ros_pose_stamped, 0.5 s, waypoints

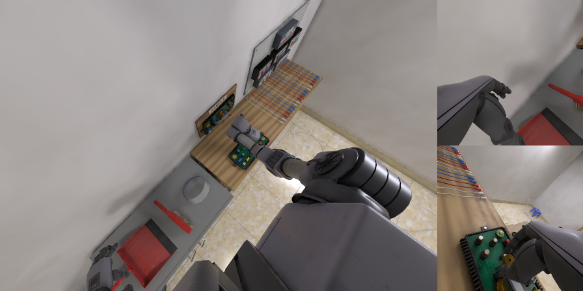R 301 -496 902, 0 0 -100, -84 -54 0, 21, tips 14 28 125, 22 64 126, 5 64 125, -12 43 56, -28 40 51. L 345 373 1115, 6 7 -100, -98 17 -4, 96, tips 15 12 123, 26 -105 124, 5 -106 125, -16 -106 122, -40 -102 103. Base. Camera 197 -42 1805, 24 -27 -93, -75 -66 0
right_pose: {position: {x: 0.3007, y: -0.4957, z: 0.9015}, orientation: {x: 0.877, y: -0.481, z: 0.001, w: 0.001}}
right_gripper: {position: 0.0208}
right_thumb: {thumb_x: 0.0140, thumb_y: 0.0282, thumb_z: 0.1245}
right_index: {index_x: 0.0220, index_y: 0.0640, index_z: 0.1257}
right_middle: {middle_x: 0.0050, middle_y: 0.0640, middle_z: 0.1253}
right_ring: {ring_x: -0.0118, ring_y: 0.0429, ring_z: 0.0558}
right_little: {little_x: -0.0278, little_y: 0.0404, little_z: 0.0509}
left_pose: {position: {x: 0.3451, y: 0.3727, z: 1.1147}, orientation: {x: -0.645, y: 0.763, z: 0.008, w: 0.044}}
left_gripper: {position: 0.0960}
left_thumb: {thumb_x: 0.0150, thumb_y: 0.0120, thumb_z: 0.1231}
left_index: {index_x: 0.0259, index_y: -0.1054, index_z: 0.1244}
left_middle: {middle_x: 0.0050, middle_y: -0.1062, middle_z: 0.1253}
left_ring: {ring_x: -0.0161, ring_y: -0.1064, ring_z: 0.1217}
left_little: {little_x: -0.0397, little_y: -0.1020, little_z: 0.1032}
base: {forward: 0.0000, left: 0.0000, turn_left: 0.000}

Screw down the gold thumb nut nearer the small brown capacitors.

right_pose: {position: {x: 0.3011, y: -0.4950, z: 0.9008}, orientation: {x: 0.995, y: 0.099, z: 0.001, w: -0.002}}
right_gripper: {position: 0.0310}
right_thumb: {thumb_x: 0.0151, thumb_y: 0.0236, thumb_z: 0.1244}
right_index: {index_x: 0.0225, index_y: 0.0686, index_z: 0.1257}
right_middle: {middle_x: 0.0050, middle_y: 0.0685, middle_z: 0.1253}
right_ring: {ring_x: -0.0117, ring_y: 0.0405, ring_z: 0.0644}
right_little: {little_x: -0.0270, little_y: 0.0378, little_z: 0.0579}
left_pose: {position: {x: 0.3447, y: 0.3727, z: 1.1145}, orientation: {x: -0.645, y: 0.763, z: 0.008, w: 0.044}}
base: {forward: -0.0001, left: 0.0002, turn_left: 0.000}
